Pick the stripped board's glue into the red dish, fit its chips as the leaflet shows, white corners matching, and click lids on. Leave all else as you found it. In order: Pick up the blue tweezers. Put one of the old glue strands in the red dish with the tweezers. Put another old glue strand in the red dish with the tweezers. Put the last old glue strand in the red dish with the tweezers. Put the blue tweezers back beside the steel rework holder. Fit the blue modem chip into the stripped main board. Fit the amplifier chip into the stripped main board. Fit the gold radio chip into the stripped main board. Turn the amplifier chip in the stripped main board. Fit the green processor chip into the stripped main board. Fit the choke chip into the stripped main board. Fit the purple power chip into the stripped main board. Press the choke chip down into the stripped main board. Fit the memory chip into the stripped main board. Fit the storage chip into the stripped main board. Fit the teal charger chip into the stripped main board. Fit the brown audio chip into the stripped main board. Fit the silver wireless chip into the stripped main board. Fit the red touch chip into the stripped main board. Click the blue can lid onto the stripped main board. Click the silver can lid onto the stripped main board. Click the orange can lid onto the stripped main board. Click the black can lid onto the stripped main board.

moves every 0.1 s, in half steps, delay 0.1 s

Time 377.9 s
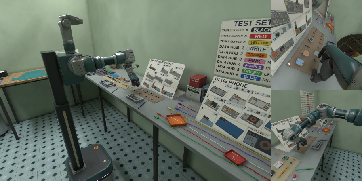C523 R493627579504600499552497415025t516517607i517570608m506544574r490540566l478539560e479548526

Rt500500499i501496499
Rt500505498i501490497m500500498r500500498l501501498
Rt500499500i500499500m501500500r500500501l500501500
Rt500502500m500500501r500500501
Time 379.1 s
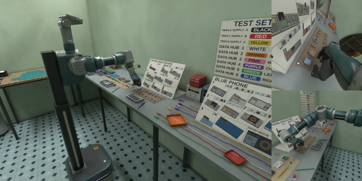C523 R499631584504600499552497415014t517527606i517567607m506544574r490540566l478539560e477552531

R506508506
hold
R497500499
hold
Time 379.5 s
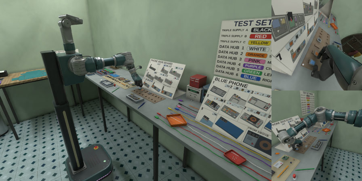C523 R500633585504600499552497415014t517527606i517567607m506544574r490540566l478539560e477553531

hold
R501506502
R505514504
R505520504500498500500
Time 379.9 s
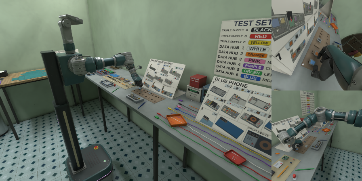C523 R501634585505600499552497415014t517527606i517567607m506544574r490540566l478539560e476555532

R502518503
R499516503
R498510501
R497506499
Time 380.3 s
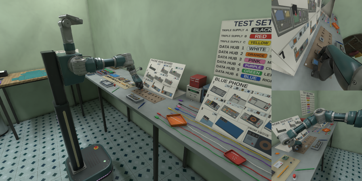C523 R502637586504600499553497415014t517527606i517567607m506544574r490540566l478539560e476557533

R497500499
hold
Rt500502500i500498500
Rt500504500i500496500
Rt500504500i500496500
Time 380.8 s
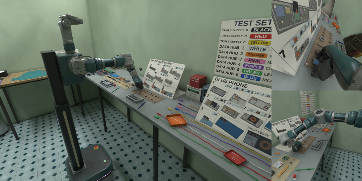C523 R502638586504600500553497415012t517528606i517566607m506544574r490540566l478539560e476557533

Rt500504500i500496500
Ri501495500
Rt500498500i500499500
Rt500500499i500498499m500500498r500500498l501500498
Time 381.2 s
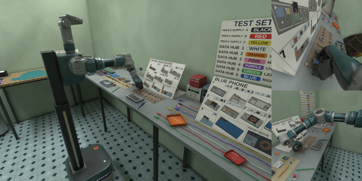C523 R502638586505600500553497415008t518530607i518563608m506543574r490540566l478539560e476557533

Rm500500497r500500497
Rt500503499i500497499m500500497l501500497
R496492500m500500497r500500497
R497484499t500502499m500500497l500500498
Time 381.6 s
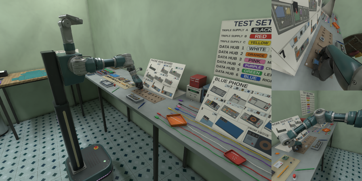C523 R501637586504600500553497415008t517530606i518562608m506544571r490540563l479540557e476557533

R497476499r500501498l500501498
R497474499
hold
R498492501
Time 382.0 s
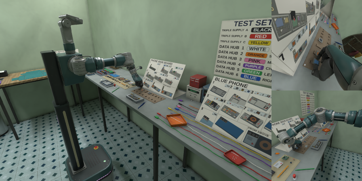C523 R501633586504600500553497415008t518530606i518563608m506544568r490541561l479541555e476554532

hold
hold
hold
R496488493t500501499
R494480483
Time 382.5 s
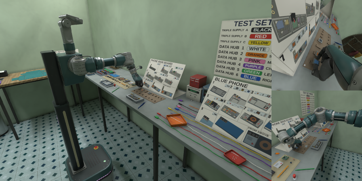C523 R502633586504600500553497415008t518530606i518563608m506544568r490541561l479541555e476554532

R492482449i501497499m500500501l500499501e521474458
R488492416t499500500r500500501
R484498392501500497500
R483498386i500498499m500500501
